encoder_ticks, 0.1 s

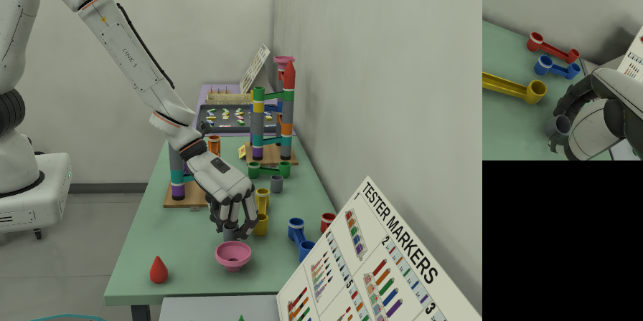R joints 17 21 128 -103 19 116, 563 -197 45, 0 0 -100, 72 -69 0, 29, tips 21 40 176, 34 91 177, 9 91 178, -14 58 83, -30 58 75. Torso joints 528. Base. Camera 359 -988 556, 26 89 -38, 96 -28 0
2240,2284,3502,879,2260,3366,29,21,40,176,34,91,177,9,91,178,-14,58,83,-30,58,75,528,0,0,2048

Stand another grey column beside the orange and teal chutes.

2236,2247,3505,1000,2261,3243,15,22,49,174,33,87,176,9,86,176,-15,59,80,-30,59,72,528,0,0,2048
